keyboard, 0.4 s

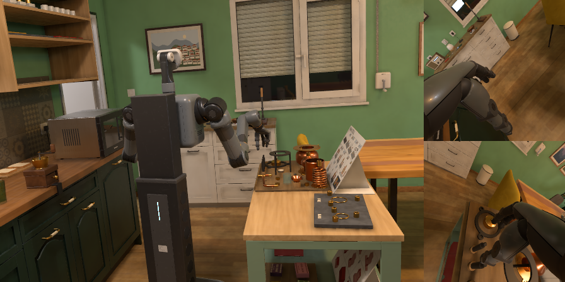R 258 521 2323, -1 100 -1, 59 1 81, 69, tips 17 4 124, 27 89 125, 6 89 125, -13 40 66. L -380 411 2489, 0 100 1, -44 0 -90, 96, tips 17 13 122, 29 -106 123, 6 -107 125, -18 -107 121. Base. Camera 1464, -2 20 98, 100 8 0

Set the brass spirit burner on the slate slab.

R> d58 f33 w63 e7 z3 thumb 0 -4 -1 index 0 4 0 middle 0 4 0 ring 0 0 1 L> d3 r2
